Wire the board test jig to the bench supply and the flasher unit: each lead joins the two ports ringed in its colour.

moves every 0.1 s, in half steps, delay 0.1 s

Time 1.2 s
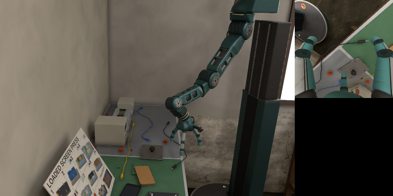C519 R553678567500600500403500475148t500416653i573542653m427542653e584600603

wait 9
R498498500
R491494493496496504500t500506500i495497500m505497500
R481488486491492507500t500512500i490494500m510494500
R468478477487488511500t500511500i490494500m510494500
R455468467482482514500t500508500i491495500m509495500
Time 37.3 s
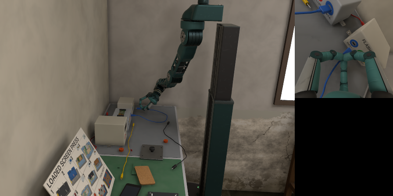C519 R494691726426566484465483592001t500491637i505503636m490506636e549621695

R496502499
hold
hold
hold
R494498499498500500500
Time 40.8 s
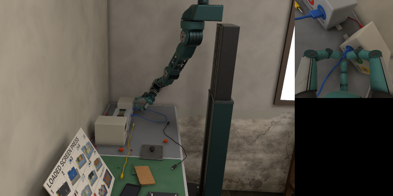C519 R487691725426565483465485593019t500481636i515509636m484509636e544617700

Rt500501500
Rt500501500
R504500499m501500500
R506498501
R511496502502502502500
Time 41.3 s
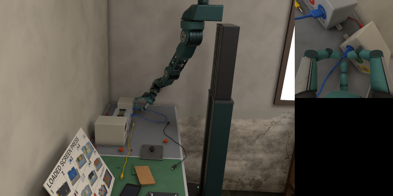C519 R488692725426565483465485593020t500482636i516509636m484509636e545617699

R513492503505506505500
R517486503508510509500
R518476498512514510500
R517472494512514510500
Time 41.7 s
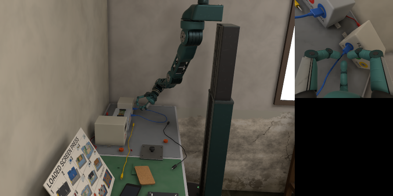C519 R490689727423563490471480594020t500482636i516509636m484509636e549622693

R512476491510510508500
R509480494508508507500
R504490497
hold
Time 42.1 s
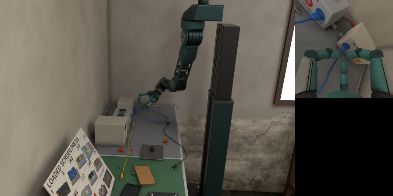C519 R493684725419559500479472594020t500482636i516509636m484509636e555629681

hold
R500500500
R498498498500500502500
R489492496
R474484493500498502500
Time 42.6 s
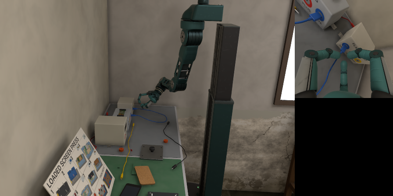C519 R493684725419559500480472594020t500482636i516509636m484509636e555630680

R452468486500496502500
R432456478499496504500
R423450465497496507500
R421446457497496507500
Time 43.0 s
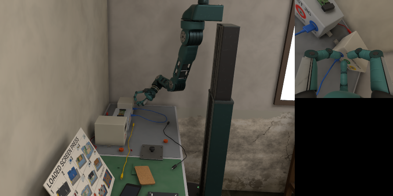C519 R483678722418557498478472593020t500482636i516509636m484509636e552630679

R424446451497494505500
R427448444495492505500
R430450437493492506500
R433454432491492506500
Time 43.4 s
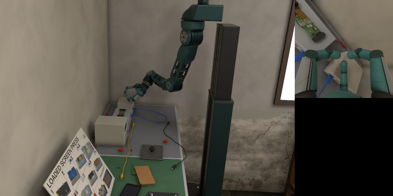C519 R467666712416554494475473593020t500482636i516509636m484509636e547630677

R438456427491492504500
R443458422491492504500
R448462417490492502500
R451466414490490500500
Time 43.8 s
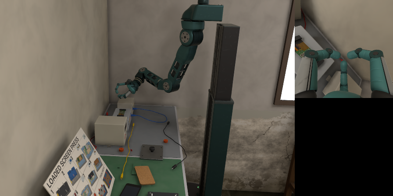C519 R453657696415551485471479593020t500482636i516509636m484509636e542630673

R455468411487490499500
R458470409487492499500
R463474403487492497500
R469478402487490495500
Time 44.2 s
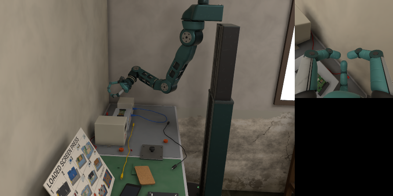C519 R443650677417551476465487593020t500482636i516509636m484509636e537629669

R473480399487490495500
R477484399486492493500
R482488397486492491500
R486490397485492489500
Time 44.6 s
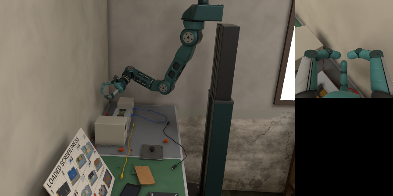C519 R437645655422552466459498591020t500482636i516509636m484509636e534629663

R494496395485492489500
R500502396487492486500
R509508396486494482500
R513512397485494479500
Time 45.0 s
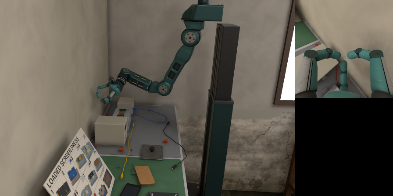C519 R436645632429555457454511588020t500482636i516509636m484509636e531629657

R522520401487494476500
R529524404489496476500
R538532408488498474500
R543536411490498471500
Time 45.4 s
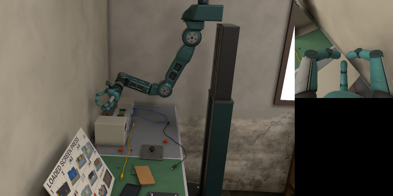C519 R440649610441562449455527585020t500482636i516509636m484509636e531630651

R548540418491498469500
R551546424493498469500
R557550431493500469500
R562554436495500468500
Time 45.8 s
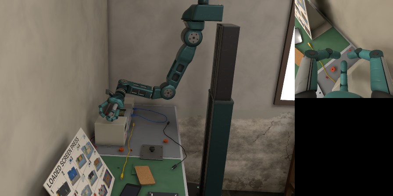C519 R451658592456571444462541583020t500482636i516509636m484509636e535631646

R568558445499500465500
R570558453501502465500
R573562460501504467500
R575562466501504467500
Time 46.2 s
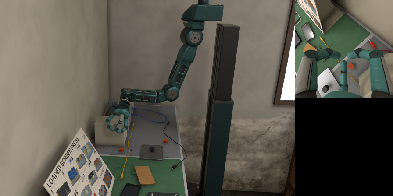C519 R465670579474579444474551582020t500482636i516509636m484509636e540632642

R572560473504504469500
R567552478504504471500
R552540485504502479500
R535526493503502487500
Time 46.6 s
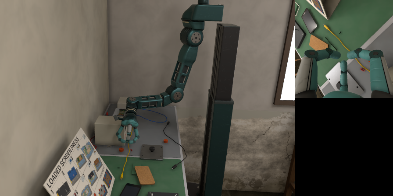C519 R481683573492584446489553584020t500482636i516509636m484509636e545634642

R518514496503500493500
hold
hold
hold
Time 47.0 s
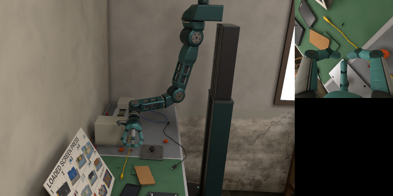C519 R486687572497585448493552585020t500482636i516509636m484509636e547634641

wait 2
R500498500
Re502510502
Re504520501
R500500502e505526503
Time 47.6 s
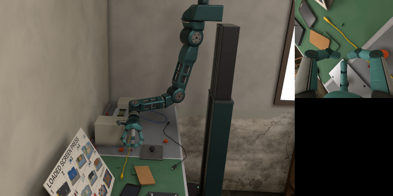C519 R486687572497585448493552585020t500482636i516509636m484509636e547635642

Re504528501
R500498500e502532502
Re502536502
Re502540500
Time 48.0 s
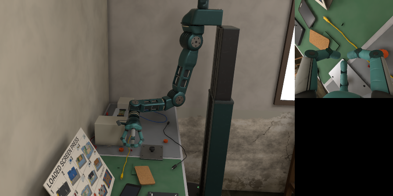C519 R486687572497585448493552585020t500482636i516509636m484509636e548641642

Re500542500
Re498542500
Re498542498
Re496542499
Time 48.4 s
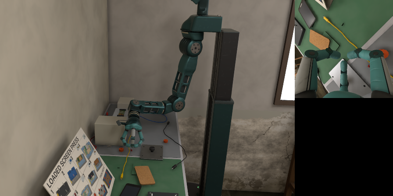C519 R486687572497585448493552585020t500482636i516509636m484509636e548650642

Re496540499
Re493536497
Re493532497
R500502500e496528499
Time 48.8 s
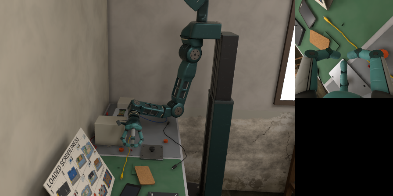C519 R486687572497585448493552585020t500482636i516509636m484509636e547658642

Re496522499
Re496516499
hold
hold
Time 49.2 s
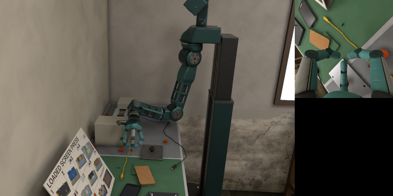C519 R486687572497585448493552585020t500482636i516509636m484509636e546663641

hold
hold
R494494491
R489486476498498498500
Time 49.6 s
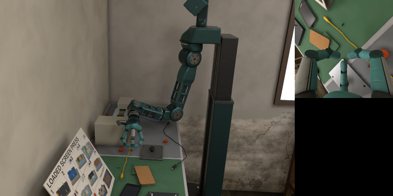C519 R486687572497585448493552585020t500482636i516509636m484509636e546663641

R482476455497494496500
R479474439497492496500
R476484425497490496500
R479504419499490494500
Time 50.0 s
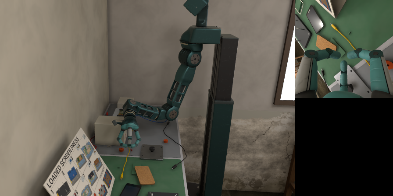C519 R482682561501584446490554584020t500482636i516509636m484509636e538661636

R482526422499490494500
R483542428501492496500
R483546438502494498500
R485540450500496498500
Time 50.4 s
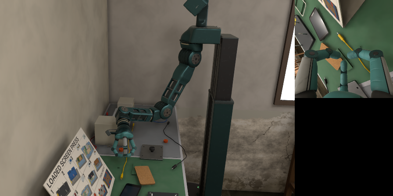C519 R479688545509584447487554583020t500482636i516509636m484509636e528654626

R487528466
R492516479500498500500
R496508491500498502500
R497504496
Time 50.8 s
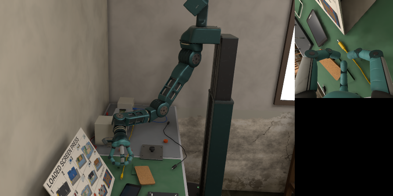C519 R476693538510584447485554583020t500482636i516509636m484509636e522649620

hold
hold
hold
R503508493
R505516485
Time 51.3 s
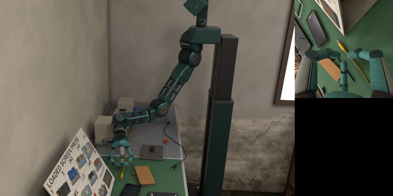C519 R476694538510584447485554583020t500482636i516509636m484509636e522649620

R505526476
R505530476
R505528483
R502518491
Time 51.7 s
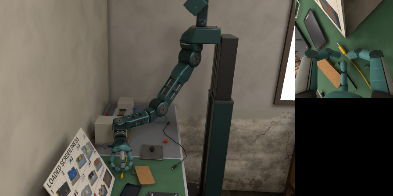C519 R477699533510584447485554583020t500482636i516509636m484509636e521646617

R502512498
R500508500
hold
hold
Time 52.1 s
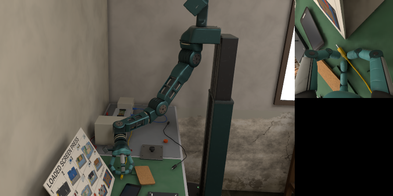C519 R477702532510584447485554583020t500482636i516509636m484509636e520645615

R500504500t500502500i498499500m502499500
Rt500505500i496498500m504498500
R500506500
Rt500504500i496498500m504498500
Rt500504500i496498500m504498500
